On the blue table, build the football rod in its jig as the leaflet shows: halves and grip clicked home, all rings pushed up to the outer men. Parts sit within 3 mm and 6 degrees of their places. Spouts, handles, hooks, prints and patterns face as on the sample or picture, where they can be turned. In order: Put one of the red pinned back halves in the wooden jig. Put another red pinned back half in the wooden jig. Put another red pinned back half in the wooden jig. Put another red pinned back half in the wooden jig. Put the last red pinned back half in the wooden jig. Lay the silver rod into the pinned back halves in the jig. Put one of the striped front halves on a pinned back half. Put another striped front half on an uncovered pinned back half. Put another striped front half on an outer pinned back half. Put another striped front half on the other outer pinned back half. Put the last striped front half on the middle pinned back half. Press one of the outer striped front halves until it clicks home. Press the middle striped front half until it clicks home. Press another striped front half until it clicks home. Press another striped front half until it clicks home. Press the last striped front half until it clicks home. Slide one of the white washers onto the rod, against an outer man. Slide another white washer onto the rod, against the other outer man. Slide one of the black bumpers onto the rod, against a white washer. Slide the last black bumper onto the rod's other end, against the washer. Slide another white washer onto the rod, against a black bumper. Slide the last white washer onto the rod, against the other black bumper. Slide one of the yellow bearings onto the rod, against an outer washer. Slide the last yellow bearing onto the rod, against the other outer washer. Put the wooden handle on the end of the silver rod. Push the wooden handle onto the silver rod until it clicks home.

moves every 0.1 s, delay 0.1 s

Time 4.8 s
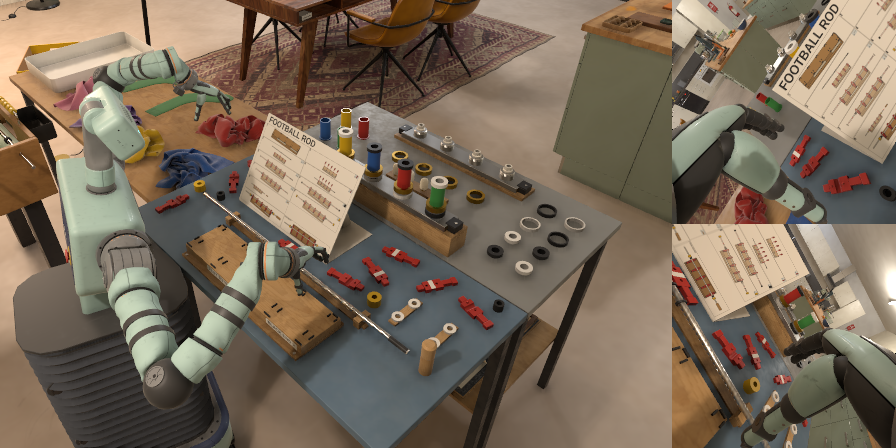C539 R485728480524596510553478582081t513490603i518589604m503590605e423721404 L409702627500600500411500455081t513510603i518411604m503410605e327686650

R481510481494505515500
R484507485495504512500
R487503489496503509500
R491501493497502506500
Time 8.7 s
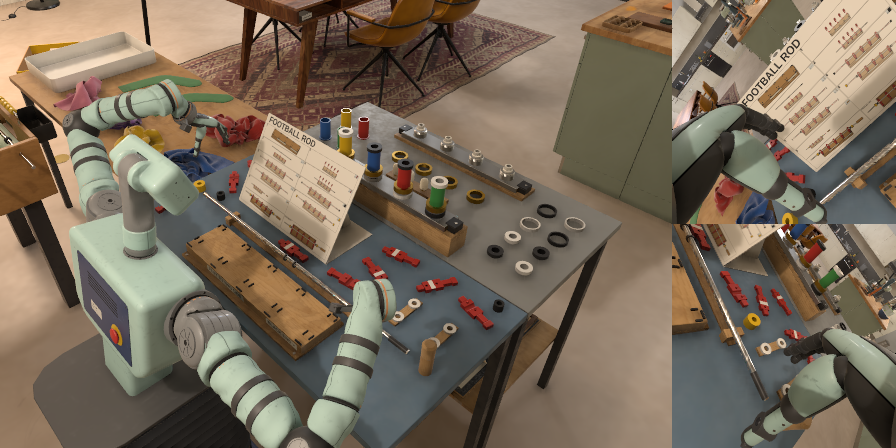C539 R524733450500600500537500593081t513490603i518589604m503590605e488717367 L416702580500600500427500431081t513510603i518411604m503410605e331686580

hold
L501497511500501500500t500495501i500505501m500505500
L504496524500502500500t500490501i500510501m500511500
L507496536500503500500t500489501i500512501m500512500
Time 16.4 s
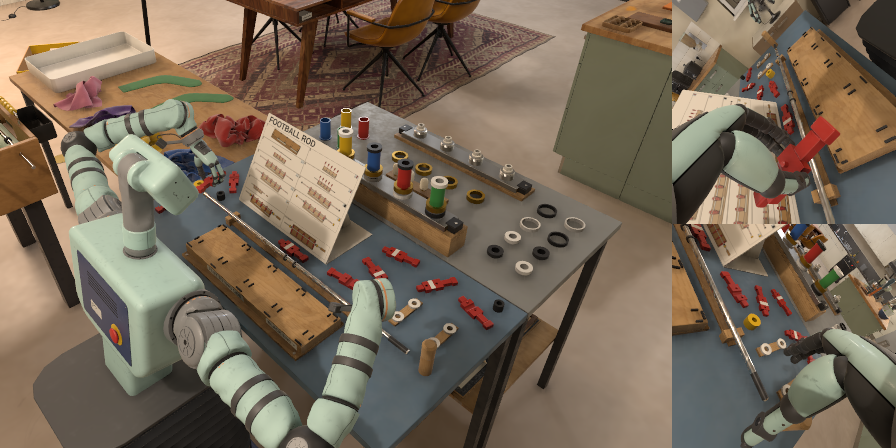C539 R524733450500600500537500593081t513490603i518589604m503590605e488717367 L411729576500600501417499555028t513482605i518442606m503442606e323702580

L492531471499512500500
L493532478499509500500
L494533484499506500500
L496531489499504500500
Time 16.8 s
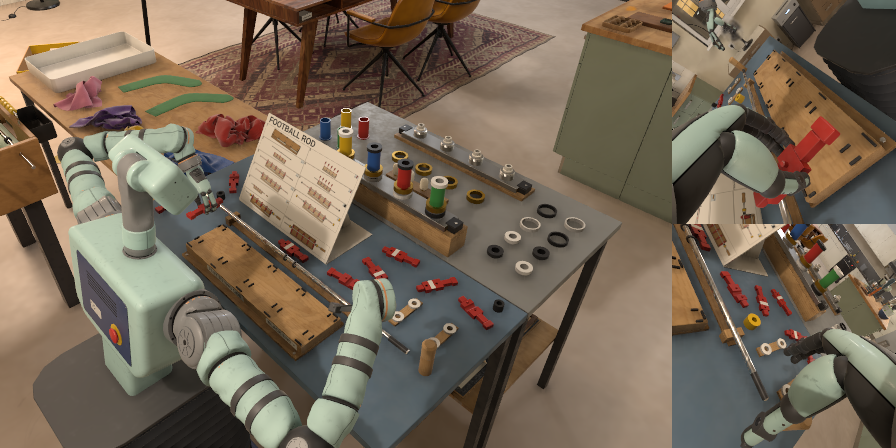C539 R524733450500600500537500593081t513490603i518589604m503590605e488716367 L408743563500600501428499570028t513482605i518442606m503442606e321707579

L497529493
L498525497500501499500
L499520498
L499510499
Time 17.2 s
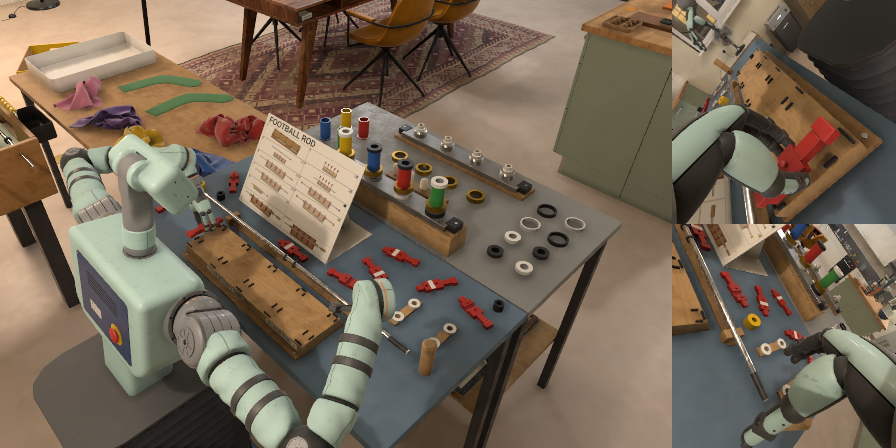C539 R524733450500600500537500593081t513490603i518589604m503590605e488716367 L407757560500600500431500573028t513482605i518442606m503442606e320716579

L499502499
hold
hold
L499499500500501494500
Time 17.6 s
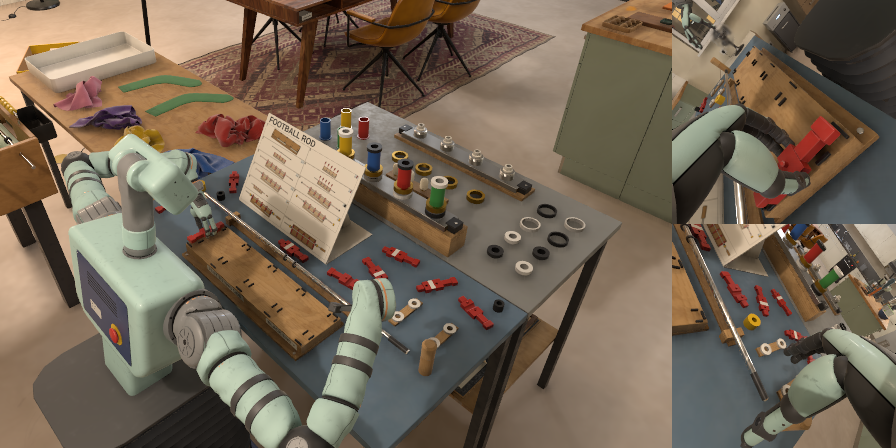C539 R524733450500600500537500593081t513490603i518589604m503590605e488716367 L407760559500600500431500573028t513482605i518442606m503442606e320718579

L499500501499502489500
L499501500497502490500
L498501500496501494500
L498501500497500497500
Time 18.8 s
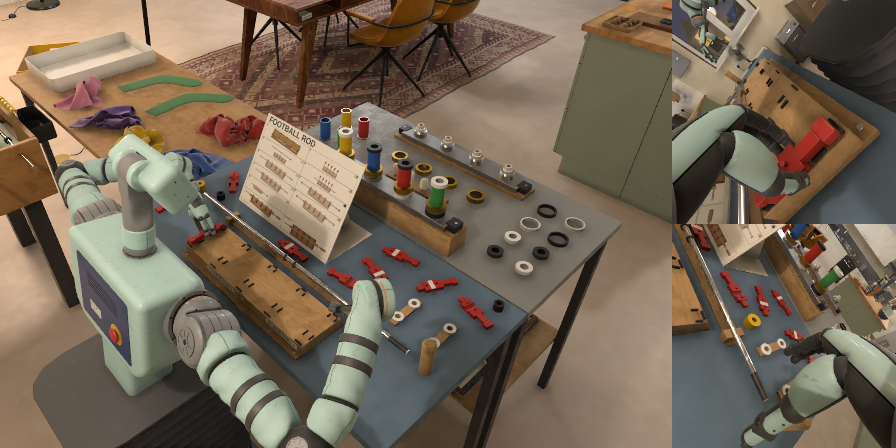C539 R524733450500600500537500593081t513490603i518589604m503590605e488716367 L407761560510599495433510574028t513482605i518442606m503442606e316722576

L501502498506500505500
L500500499
hold
L499499499500500500500
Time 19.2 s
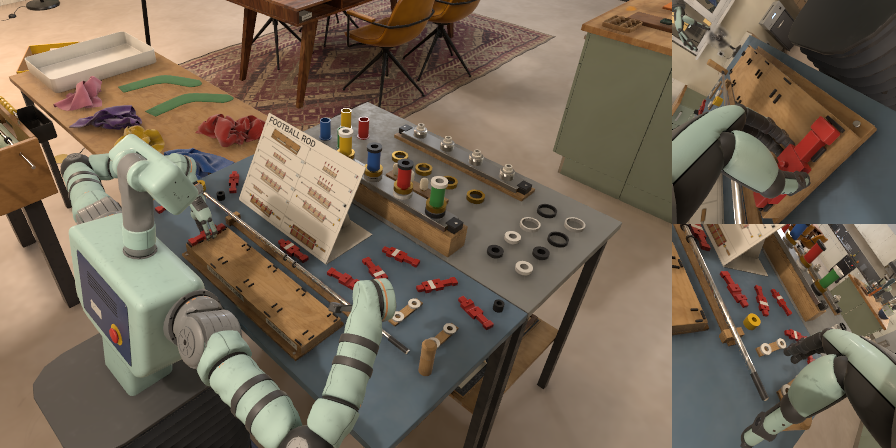C539 R524733450500600500537500593081t513490603i518589604m503590605e488716367 L407762560503600503433500574028t513482605i518442606m503442606e320719578

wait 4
L499499500
hold
hold
Lt500494499i499504499m501502499
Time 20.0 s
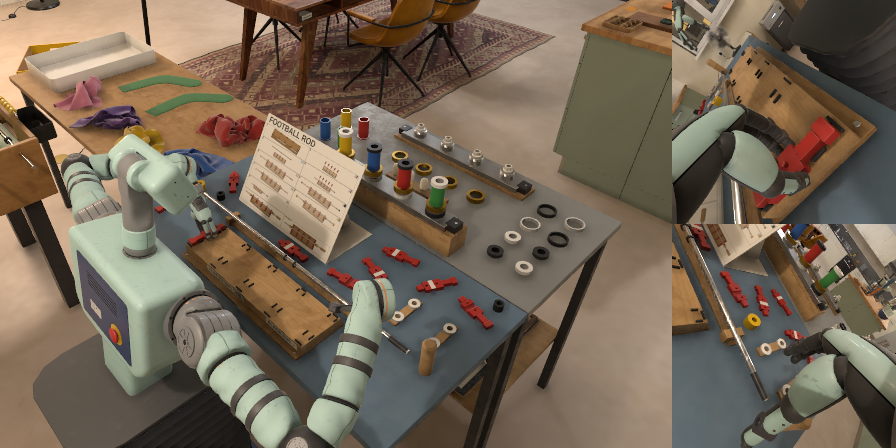C539 R524733450500600500537500593081t513490603i518589604m503590605e488716367 L407762560503600503433500574029t513483605i518442606m503442606e320719579

Lt500499500i500501500m500501500
Lt500501500i500499500m500499500
Lt500501500i500498500m500498500
Lt500502500i500497500m500497500
Lt500503500i500497500m500497500
Lt500507500i500491500m500492500
Lt500504500i500490500m500494500
Li500491499
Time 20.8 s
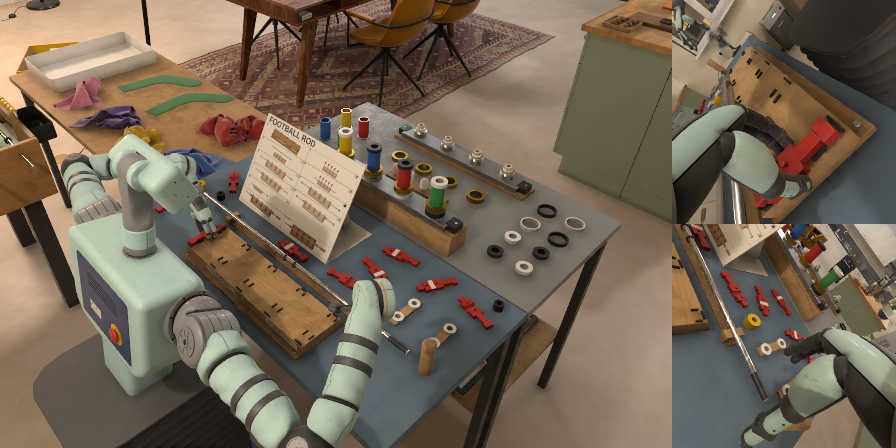C539 R524733450500600500537500593081t513490603i518589604m503590605e488716367 L407762560503600503433500574037t513487605i518438606m503437606e320719579

hold
Li499500500
Li500503501
hold
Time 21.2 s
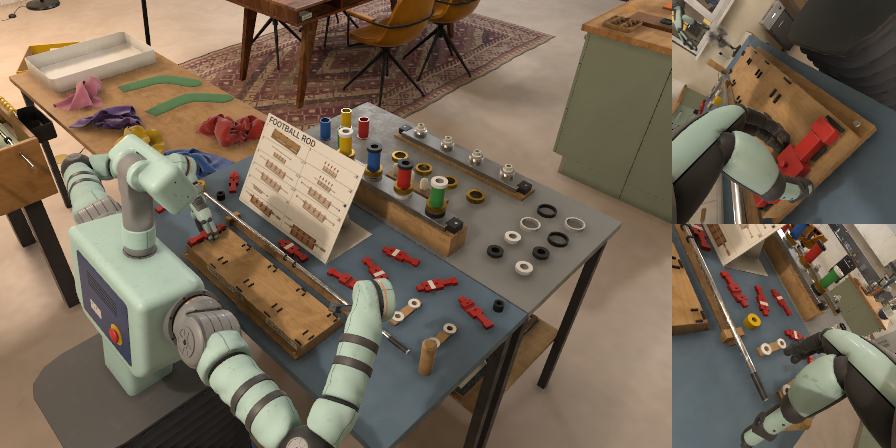C539 R524733450500600500537500593081t513490603i518589604m503590605e488716367 L407762560503600503433500574045t513489605i518429605m503433606e320720579

hold
L499489500i500502500
L499477500t500499500
L499468499
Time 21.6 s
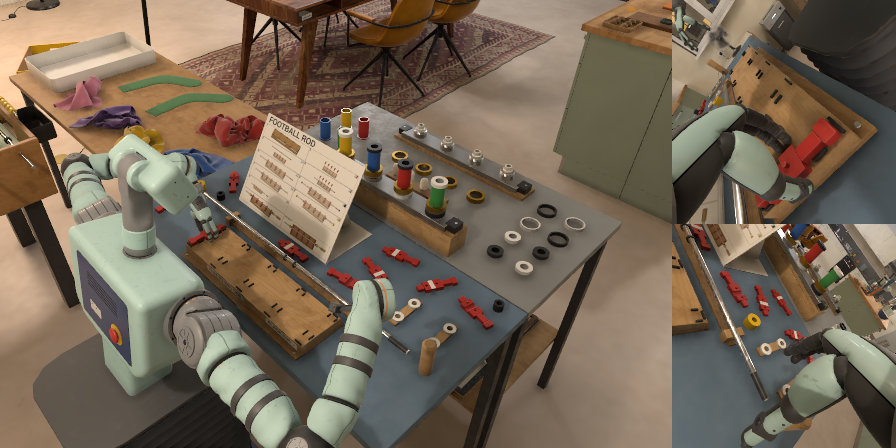C539 R524733450500600500537500593081t513490603i518589604m503590605e488717367 L407760560503600503433500574044t513489605i518432606m503433606e320718579

L499463499
L499468500
L499477500
L499487500
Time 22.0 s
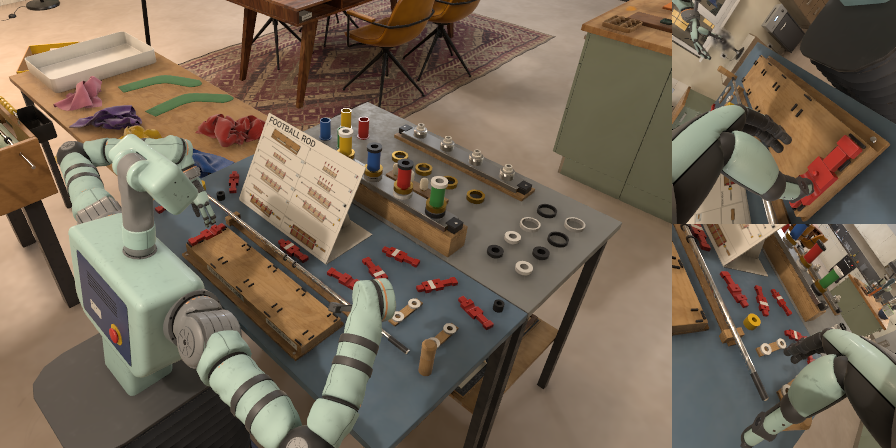C539 R524733450500600500537500593081t513490603i518589604m503590605e488716367 L407747560503600503433499574043t513489605i518433606m503433606e320709579

hold
hold
hold
Re502505502
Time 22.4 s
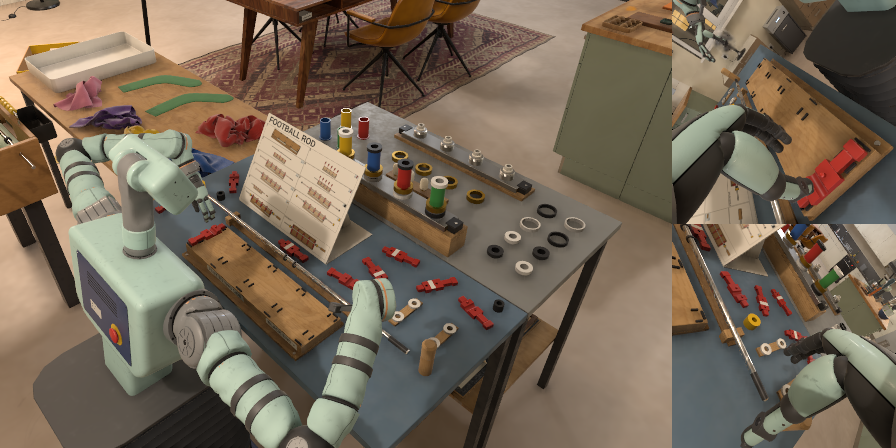C539 R524733450500600500537500593081t513490603i518589604m503590605e488716367 L407744560503600503433500574043t513489605i518433606m503433606e320707579

Re505515505
Re507520508
Re508522510 L499499499
Re506516508
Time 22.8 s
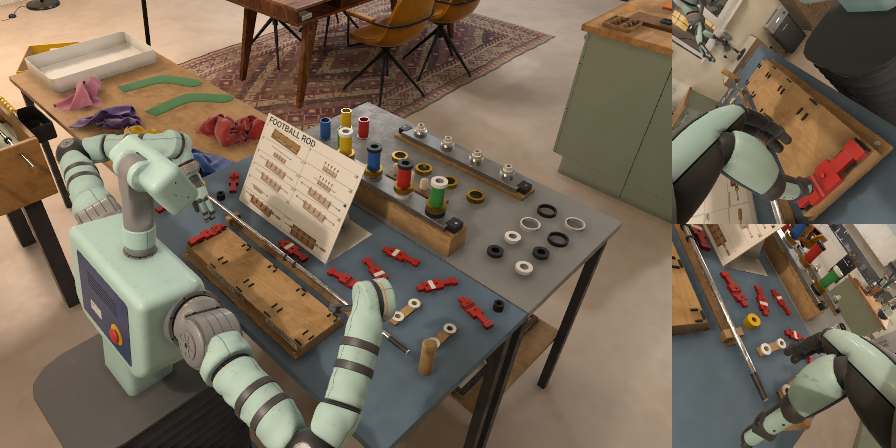C539 R524733450500600500537500593081t513490603i518589604m503590605e491724370 L407744560503600503433500574043t513489605i518433606m503433606e320707579

hold
hold
hold
R507502504500502500500t500505501i500495501m500494500 L499499510500497500500t500505500i500495500m500495500
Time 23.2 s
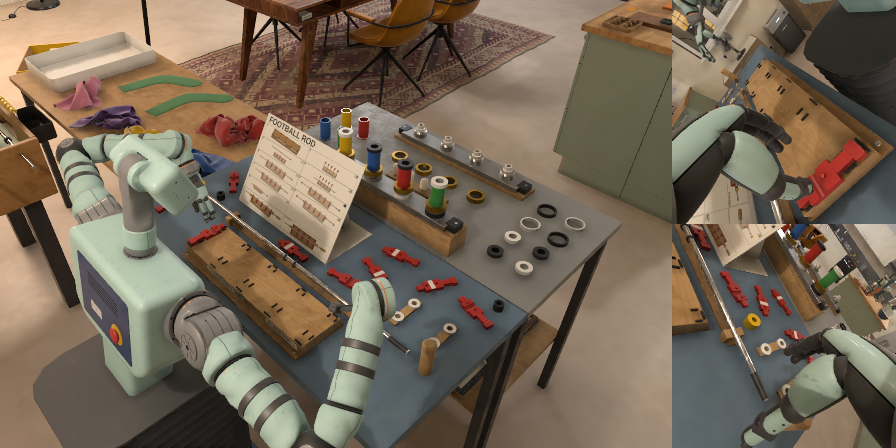C539 R524733450500600500537500593081t513490603i518589604m503590605e491726371 L407744560503600503433500574043t513489605i518433606m503433606e320707579

R517507511500505500500t500511501i500489501m500489500 L501500521500493500500t500506500i500493500m500493500
R526511517500508500500t500511501i500488501m500488500 L502501533499489500500
R533514521500510500500t500513500i500488500m500488500e517494517 L503501542499486500500
R537515524500511499500t500506500i500498500m500497500e520494522 L503501547500484500500
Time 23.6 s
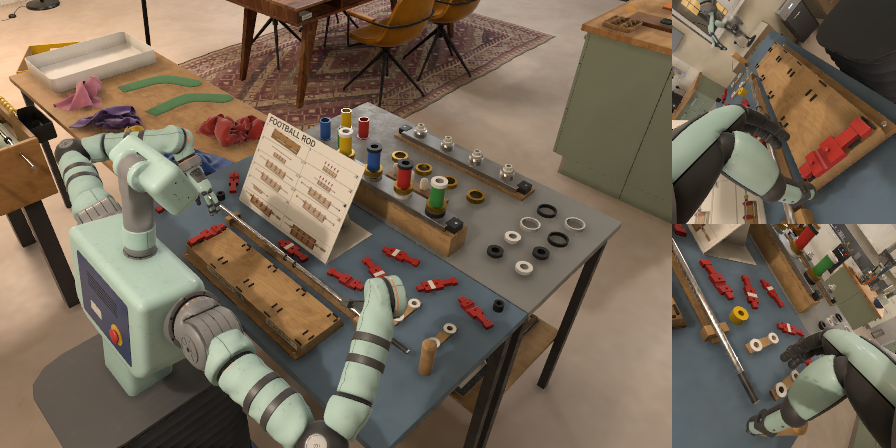C539 R533737456499600500545501589065t513500605i518577606m503579605e495724374 L408744571502600502424500565054t513494605i518427606m503427606e320707578

R538516525500511499500t500513500i500493500m500496500e521494525 L503501549500484500500
R539517525501511499500t500502500i500499500e520500527 L503501549500483500500
R539517525501511498500t500503500i500497500m500495500e520509531 L504501549500482500500
R539516526501512498500t500506500i500497500m500497500e520515536 L504500549500483501500
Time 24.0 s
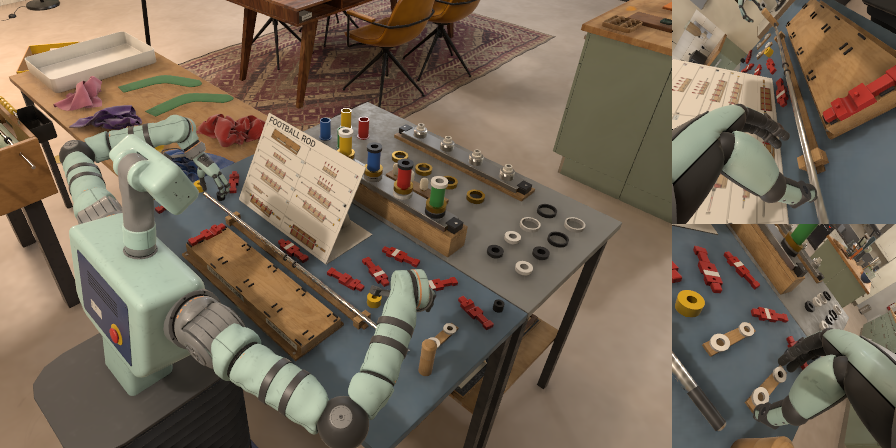C539 R550745467499600500559501581051t513509605i518572606m504574605e503722384 L410745592502600501410501545056t513494605i518426606m503426606e321709580

R539517526500512499500t501524496i500486499m500493499e519519541 L504501549500483501500
R539517526500512499500t500502500i500499500m500499500 L504502549501483500500
R539517526501512499500t500493500i500502500m500499500 L503503547501483500500
R539516525501511498500 L503506544500484500500
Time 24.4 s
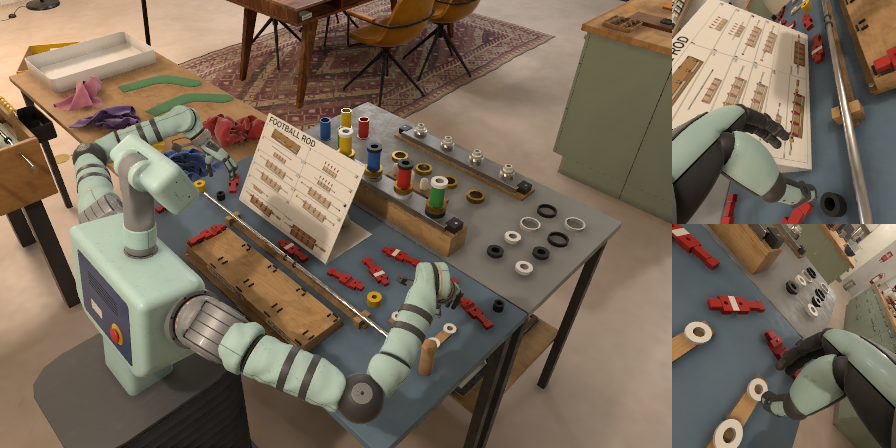C539 R568753478499600500573501569035t513520604i518565606m504569605e512728401 L412747614500600500402500521056t513494605i518426606m503426606e328714583

R538516525500511498500 L503509541500486500500
R537516525500511499500 L503512536501487500500
R534514523500510499500 L503516531501489500500
R525511517500508498500 L502520524501492500500
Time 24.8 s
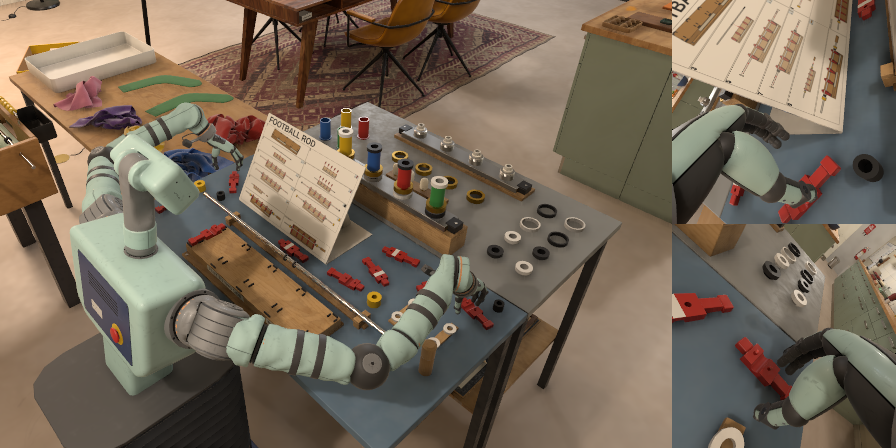C539 R585761489498600500583501556047t513510604i518569606m504569605e516732421 L414752631500600499400500500056t513494605i518426606m503426606e335719586

R516507511500505498500 L501522517501494500500
R508502504500503498500 L500520509501496500500
L500517503501498500500
L500509500
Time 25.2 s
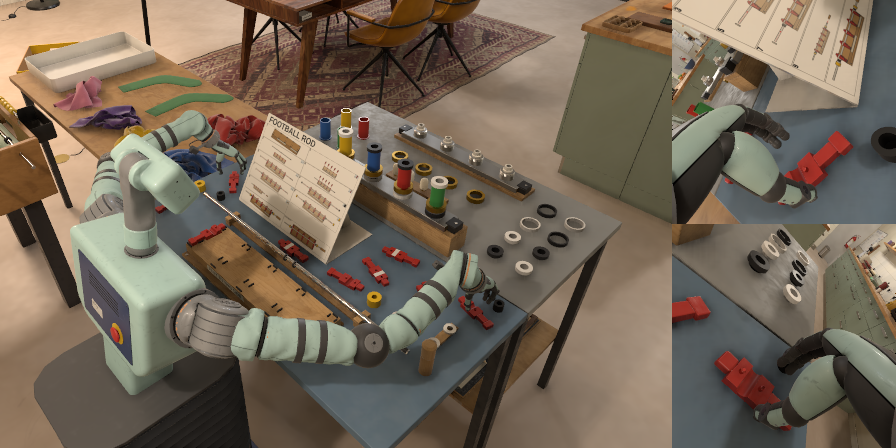C539 R592764494500600499587500550047t513509604i518569606m504569605e517731433 L414762639500600499400500492056t513494605i518426606m503426606e340724587

hold
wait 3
L500498498
L500497498
hold
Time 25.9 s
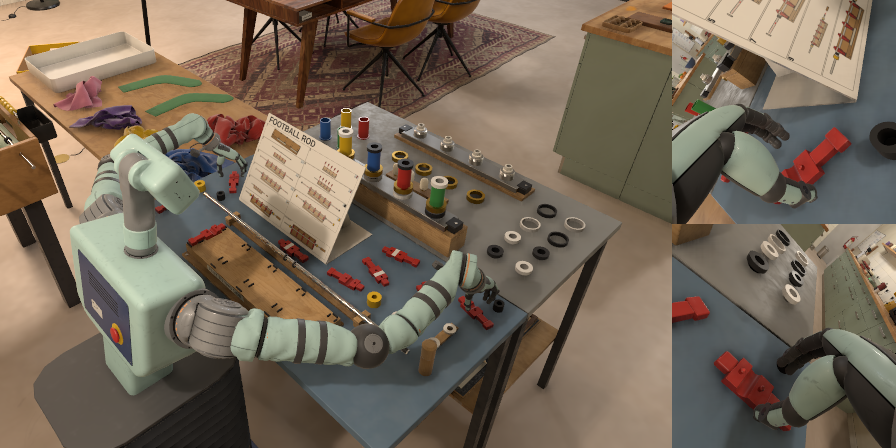C539 R592764494500600500587500550047t513509604i518569606m504569605e517731433 L415764639500600500400500492056t513494605i518426606m503426606e340726587

hold
hold
R500502499
R500506499501500501500
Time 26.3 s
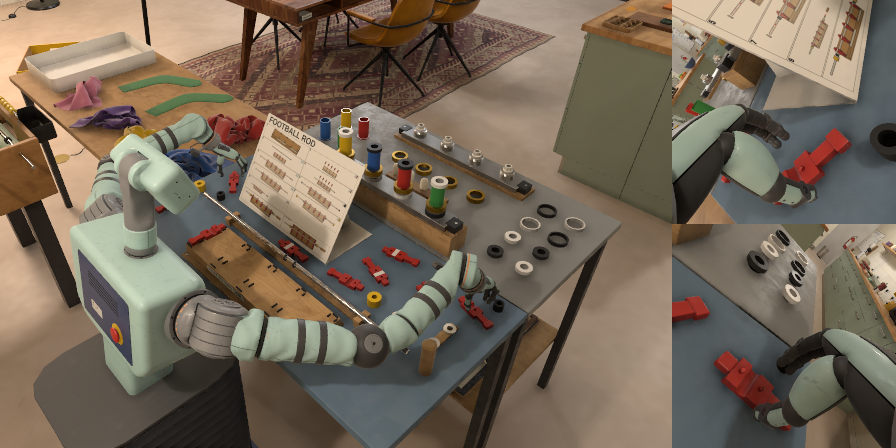C539 R592764494500600500587500550047t513509604i518569606m504569605e517731433 L415763639500600500400500492056t513494605i518426606m503426606e340725587

R500508499
R500508499
R499510499
R498512499
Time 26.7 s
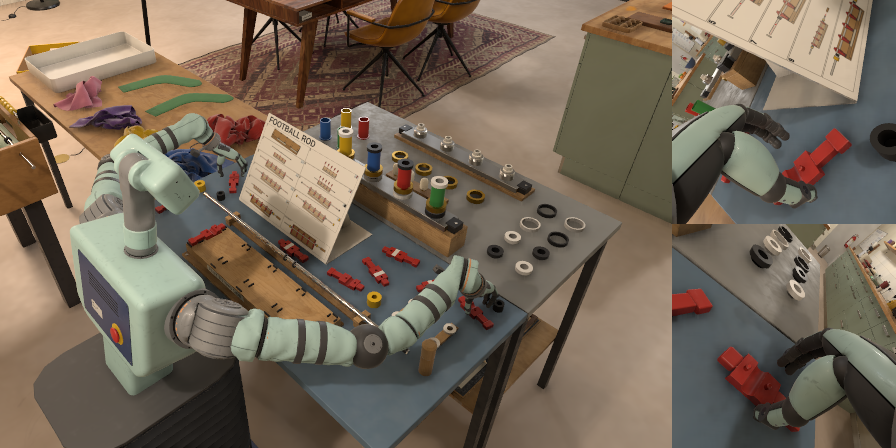C539 R592768494499600500587500550047t513509604i518569606m504569605e516732434 L415763639500600500400500492056t513494605i518426606m503426606e340725587

R499508499
R499503499
hold
hold
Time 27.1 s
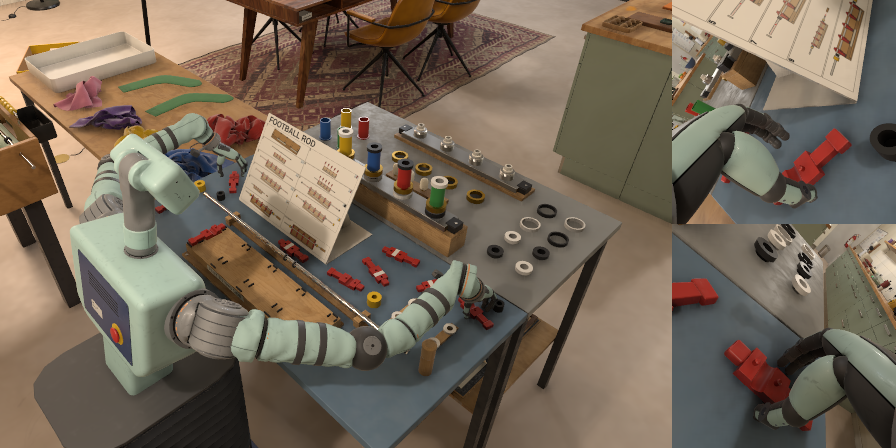C539 R592771494500600500587500550048t513509604i518570606m504569605e516734434 L415763638500600500400500492056t513494605i518426606m503426606e340725587

hold
hold
Rt500503500i500498500m500497500 L501506499t500499500i500501500m500503500
Rt500506500i500496500m500495500 L501514499t500496500i500503500m500505500
L500517499501500500500
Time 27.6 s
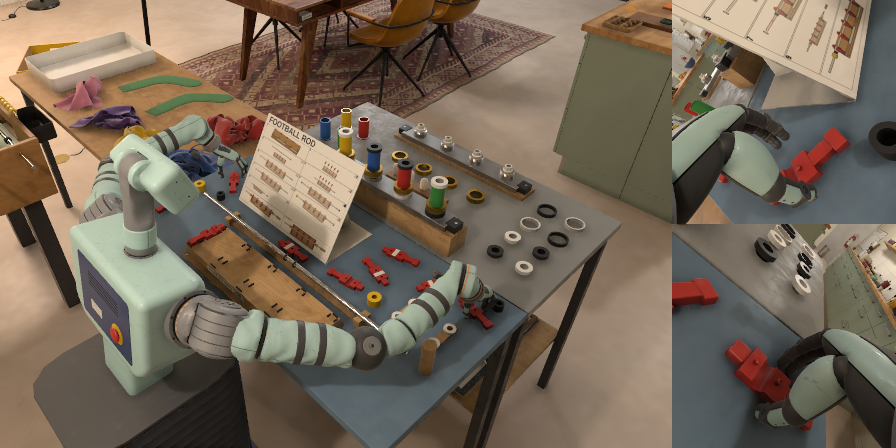C539 R592771494500600500587500550046t513510604i518569606m504568605e516734434 L415766638500600500400500492054t513494605i518427606m503427606e341726587

Rt500505500i500495500m500495500 L500515499i500503500m500505500
Rt500504500i500495500m500495500 L500508498t500497500i500504500m500506500
Rt500504500i500495500m500495500 L499502498t500497500m500506500
Rt500504500i500494500m500495500 L500500499t500497500i500504500m500506500
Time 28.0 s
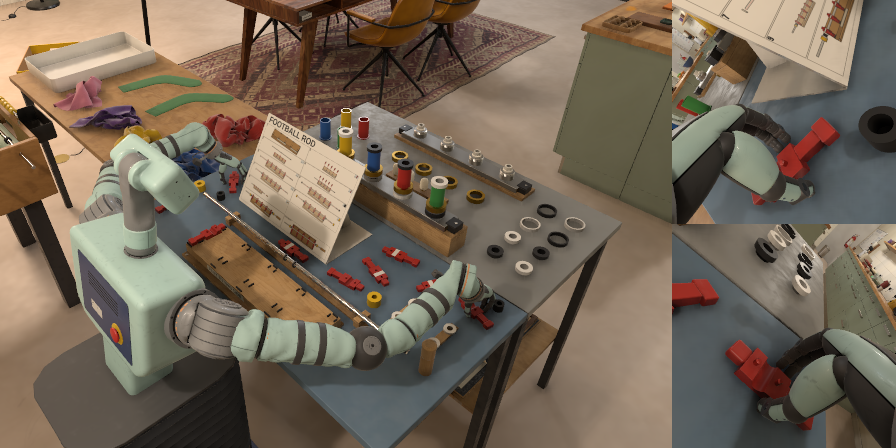C539 R592771494500600500587500550035t513516605i518565606m504562605e516734434 L415771638500600500400500492045t513490605i518431606m503434606e341729587

Rt500504500i500494500m500495500 L500499499t500496500i500505500m500506500
Rt500499500i500494500m500501500 Lt500496500i500505500m500506500
R499499499i500493500m500501500 Lt500496500i500506500m500506500
Ri500493500 Lt500495500i500507500m500506500
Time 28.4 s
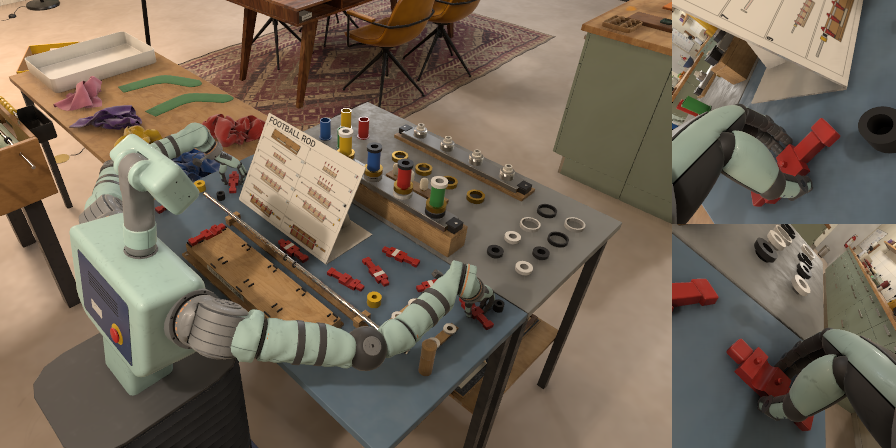C539 R592771494500600501587500550031t513517605i518560606m504560606e516734434 L415771638500600500400500492035t513486605i518436606m503441606e341730587

Rt500504499i500497499m500498499 Lt500495500i500506500m500506500
Rt500510498i500496498m500497499 Lt499500499i500507499m500501499
Rt501514498i500494498m500496499 Li500507499
R499498499 L499498499t500495499i500502499m500503499
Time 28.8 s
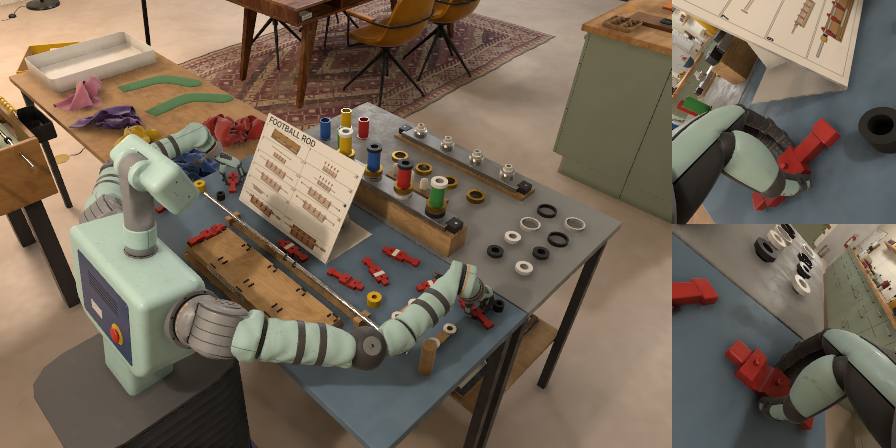C539 R592771494500600500587500550029t513518604i518558605m504559605e516734434 L415771638500600500400500492030t513485605i518443606m503443606e341730587

R499489499i500493498m500496499 L499488499t501489498i500503499m500504499
R499479499 L500475498t502485498i500504499m500505499
R499467499i499492498 L500462496t501485498i500507499
R499458499 L501453492500501500500m501506498
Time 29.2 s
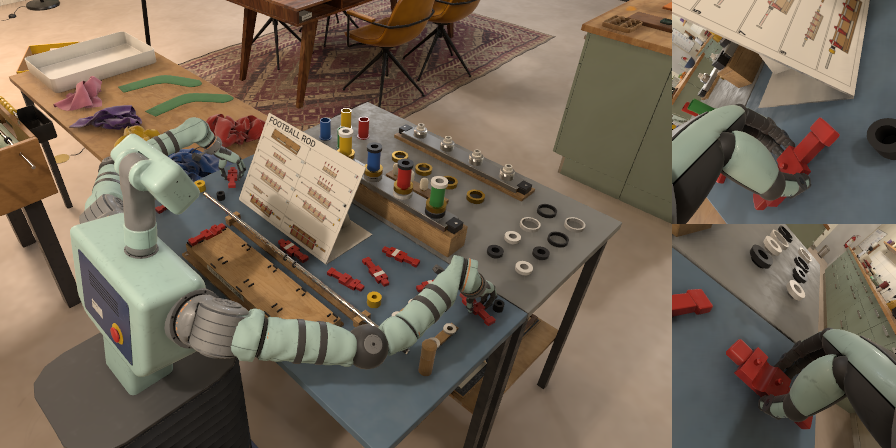C539 R592766494499600500587500550028t513519605i518558605m503559605e516732434 L415765638500600500400500492028t513483604i518443605m503443606e340727587

R498455498 L503451484500503500500t500487498i499508498
R498459498 L505454476500505500500
R499468499 L508461466499507500500
R500478499 L511470458499509500500
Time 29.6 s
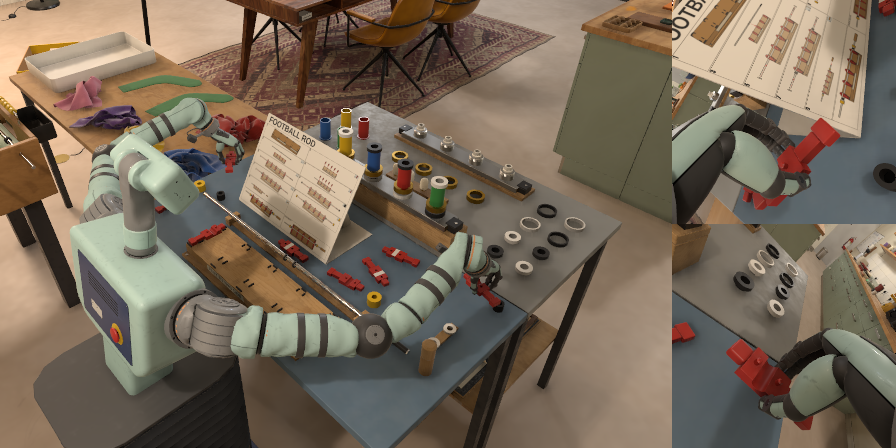C539 R592748493500600500587500550028t513519605i517558605m503559605e518725435 L417745630500600501400500497027t513483605i517443606m504444606e338718588

R499488499 L513479452499510500500
R499495499 L513488449499510499500
R499498499 L513494448499511499500
L513497448499512500500
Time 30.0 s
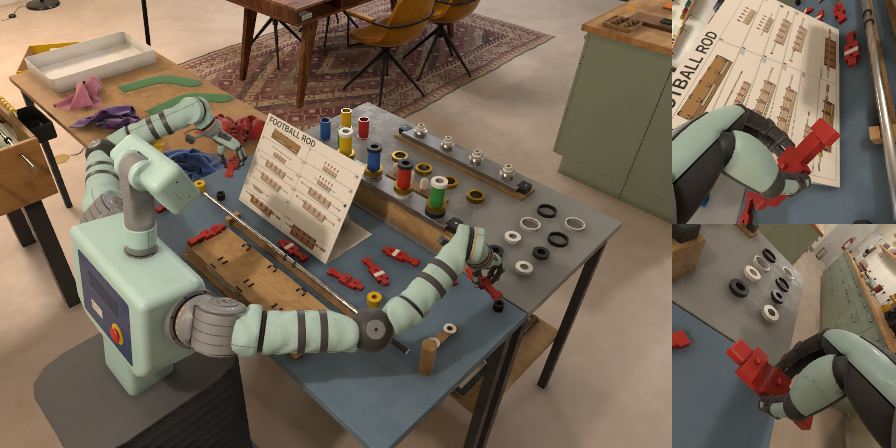C539 R592744493499600500587500550028t513519605i517558605m503559605e518722436 L423737609500600501401500512027t513483605i517443605m504444606e335713587

L514499447499512500500
L514499447499511499500
L514499447499511499500
L514499447499512500500
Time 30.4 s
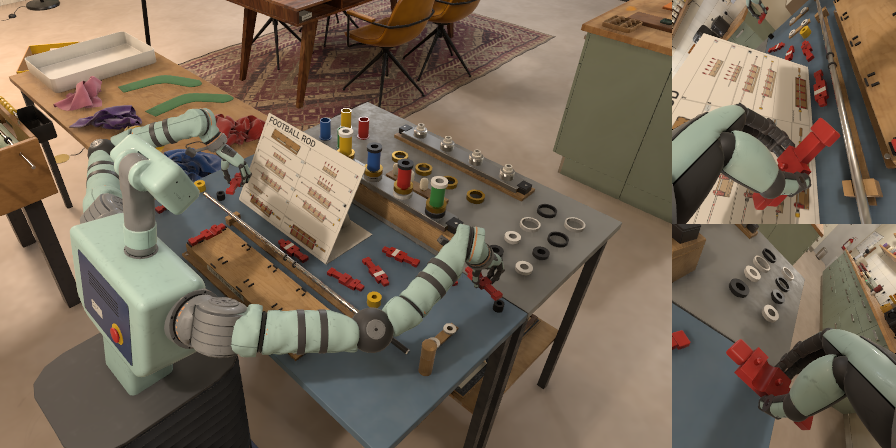C539 R592744494499600500587500550028t513519605i517558605m503559605e518722436 L429737587500600501404500529027t513483605i517443605m504444606e337713587

L514499447499512500500
L514499447499511500500
L514499447499511499500
L514498447499512499500
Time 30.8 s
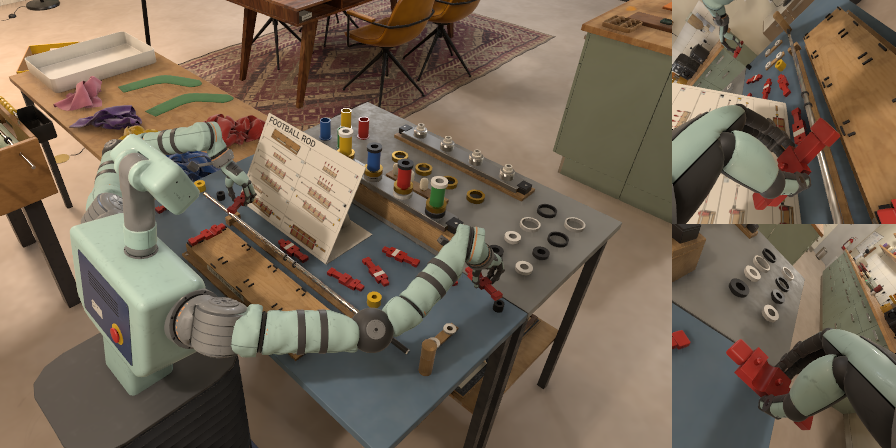C539 R592744494499600500587500550028t513519605i517558605m503559605e518722436 L435737564499600501410499544027t513483605i517443605m504444606e346715590

L514498447499512499500
L514499447499511500500
L513502449499510500500
L512505452499510499500
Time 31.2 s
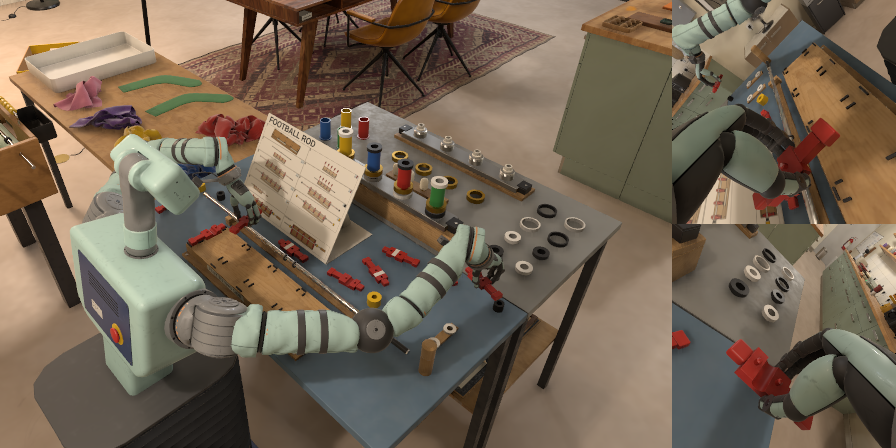C539 R592744494499600500587500550028t513519605i517558605m503559605e518722436 L441737541499600500419499559027t513483605i517443605m504444606e362716591

L511509456499510499500
L510514460499509499500e538518491
L508520466500507500500t502487497i500507498m500507497e531523491
L505524474500505500500
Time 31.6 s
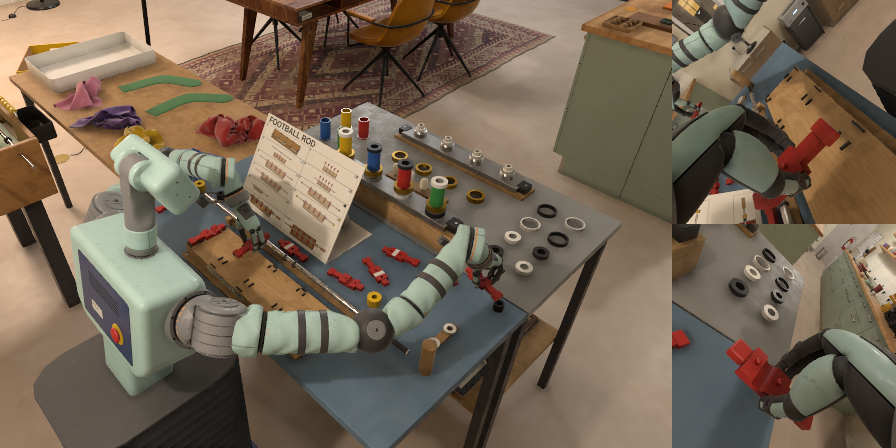C539 R592744493499600500587500550028t513519605i517558605m503559605e518722436 L446743523500600500428500569027t513483605i517444605m504444606e379721589

L503527482499504499500
L501527489
L499524494500501499500
L499518497
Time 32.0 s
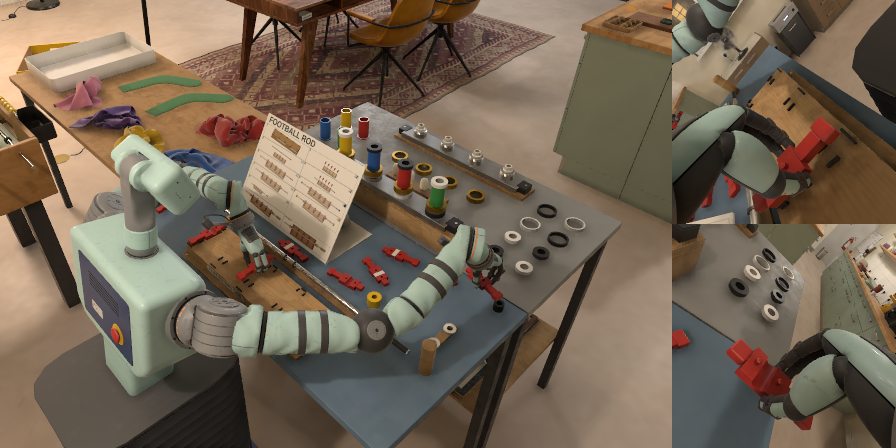C539 R592744493499600500587500550028t513519605i517558605m503559605e518722436 L448755516500600500431500573027t515484605i518444605m504444605e385731586

L499510499t499487497m500506498
L499502500500500500500
hold
hold
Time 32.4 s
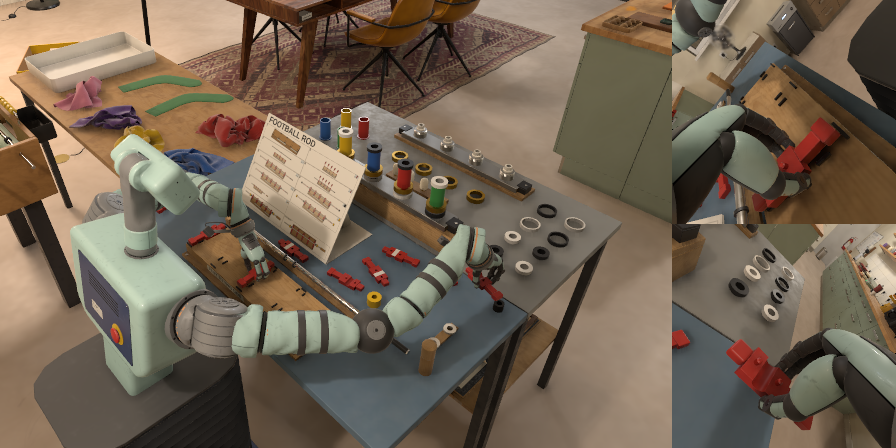C539 R592744493499600500587500550028t513519605i517558605m503559605e518722436 L448760516500600500431500573027t514484604i518444605m503444605e385735584

hold
hold
L498499500
R497497500 L498499501
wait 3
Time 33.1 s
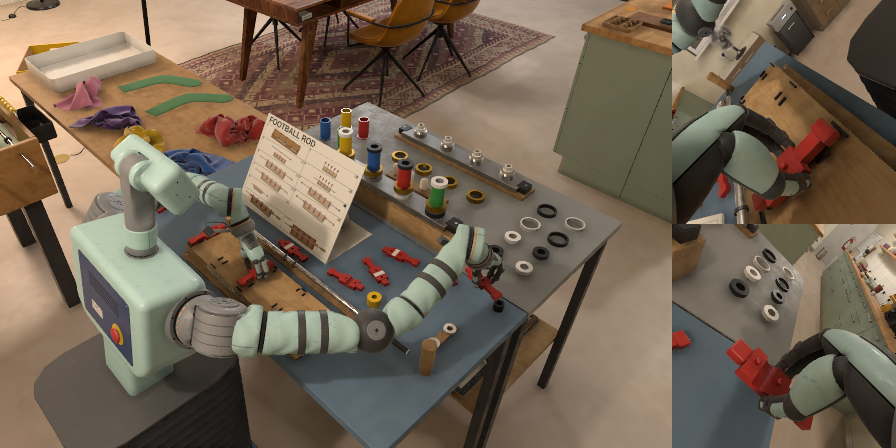C539 R592744494499600500587500550028t513519605i517558605m503559605e518722436 L448760516500600500431500573027t514484604i518444605m503444605e384735585

L499499499499503495500
L499500498497505490500
L498501499496503490500
L498501500496501493500
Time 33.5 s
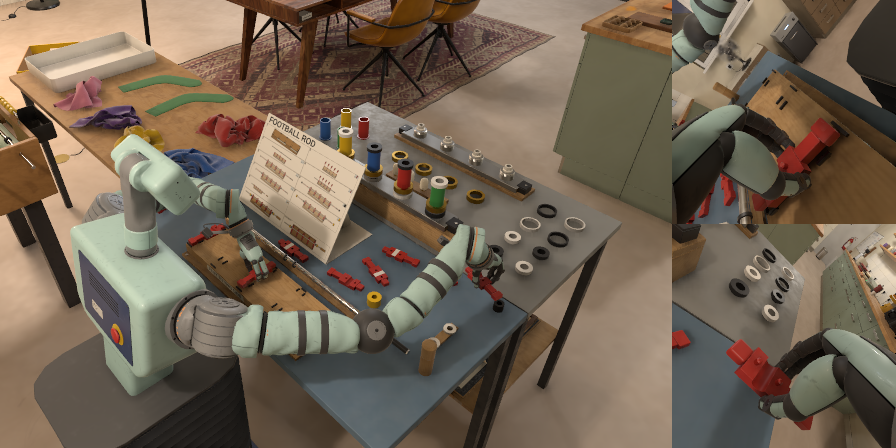C539 R592744493499600500587500550028t513519605i517558605m503559605e518722436 L448760515509600497435508576027t514484604i518444605m503444605e382739584

L497501499497501497500
hold
L498499499499500501500
L499499500498500502500
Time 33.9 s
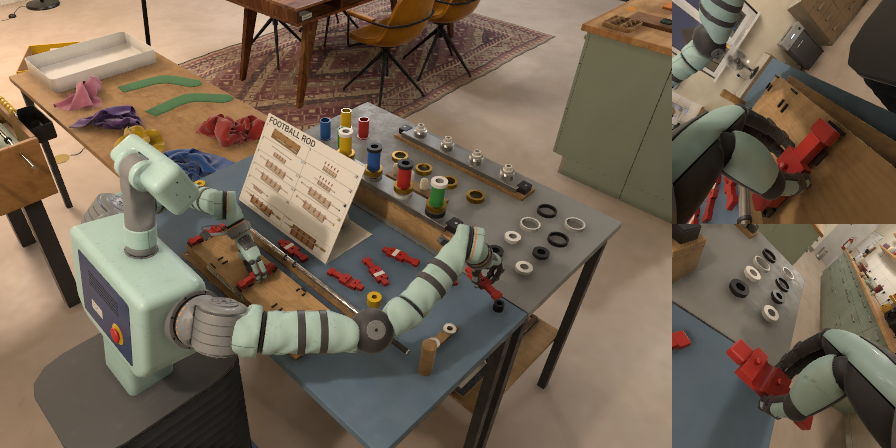C539 R592744493499600500587500550028t513519605i517558605m503559605e518722436 L448761515513599493436514576027t513484604i518444605m503444605e378743583

L498500501
L497499501500500501500
Ri500493499 L498499500503500503500
L500501499507500506500
